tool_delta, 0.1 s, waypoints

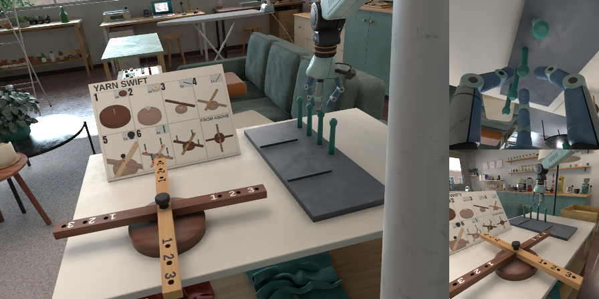R 256 375 955, 0 100 8, -100 0 -8, 36, tips 0 -26 147, 23 13 147, -22 13 147. Base. Camera 531, -4 47 88, 100 9 0

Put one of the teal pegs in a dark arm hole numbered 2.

R502497520500500500499t500500500i500500500m500501500 B500500500
